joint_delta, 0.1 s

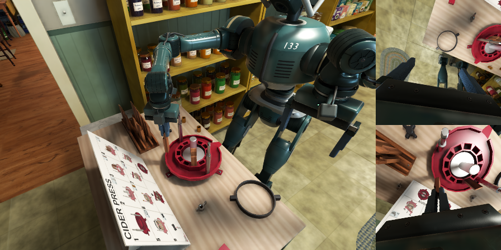R joints 92 24 -92 73 -88 89 12, 553 -125 947, 0 0 -100, -60 80 0, 6. L joints 113 59 -89 109 -71 106 -127, 400 269 1096, 0 0 -100, 0 -100 0, 110. Torso joints 370. Base. Camera 828 327 1438, -49 -57 -66, -74 67 -4

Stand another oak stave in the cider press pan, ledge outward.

R499472506505498504304494 B500500500
